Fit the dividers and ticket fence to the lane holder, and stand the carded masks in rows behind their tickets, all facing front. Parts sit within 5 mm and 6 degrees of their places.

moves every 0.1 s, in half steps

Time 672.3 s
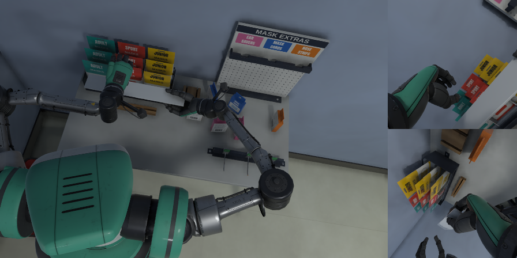C565 R506751396409483537486599510000t517541623i521555625m505555624r488552621l473554609e585710300 L468735403487574566469560426024t515473624i521434626m504433625r488433622l473431609e381714358

R496498500 L510518450534506492500e505518504
L513522455534506492500e513518507
L513524460534508492500e517520507
L514524461535508489500e522520509
L514526461535506489500e529524512
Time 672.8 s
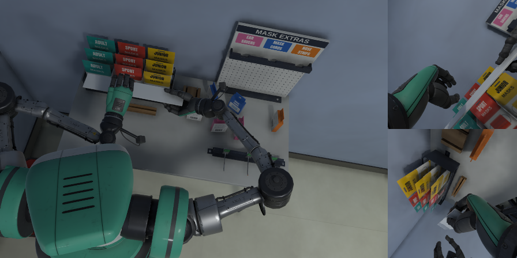C565 R506751396409483537486599510000t517541623i521555624m505555624r488553621l473554609e585710301 L471739392497550587471583451024t515473624i521434626m504433625r488433622l473431609e384719360

L514524461534506492500e535522511
L512524462534506492500e534530509
L512522462535506489500e533544508
L513524464535508489500e529554503
L513524464534508492500e524558499
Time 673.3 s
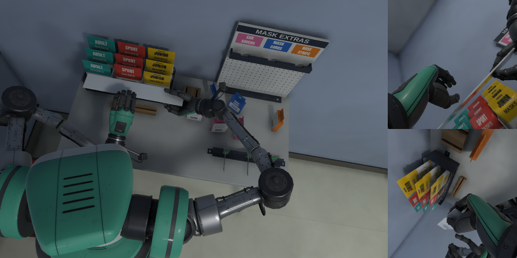C565 R506751396409483537486599510000t517541623i521555624m505555624r488553621l473554609e585710301 L475744382506519598478596482024t515473624i521434626m504433625r488433622l473431609e393729362

L513524464534506492500e522562495
L514524466535506489500e520564492
L517526471535506489500e517562489
L521528496525506492500e508558485
L522528525512504496500e496552484
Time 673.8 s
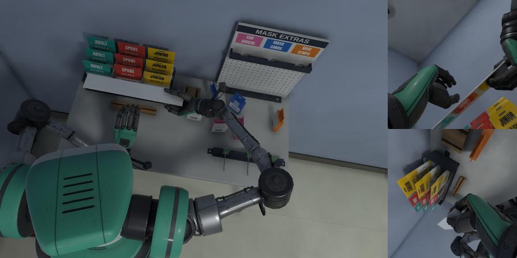C565 R506751396409483537486599510000t517541623i521555624m505555624r488553621l473554609e585710301 L480750375512489599486598512024t515473624i521434626m504433625r488433622l473431609e398746359

L514518527504500500500e494532488
Rt497526486 L505508511
hold
hold
hold
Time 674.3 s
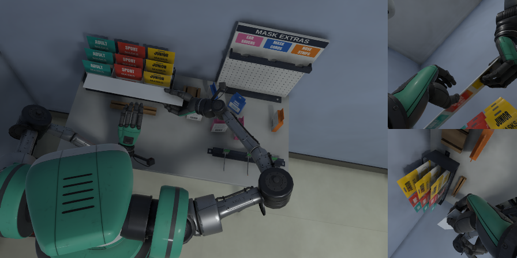C565 R506751396409483537486599510000t517541623i521555624m505555624r488553622l473554609e585710301 L482753378512487599486598514024t515473624i521434626m504433625r488433622l473431609e397750358

R500500500
L493500508502502499500
L485502523504504495500e474510493
L482502539506504495500t500498500i500501500r500502500l500501500e464520487
L484502544506504495500t500493499i500504499m500501500e468520485
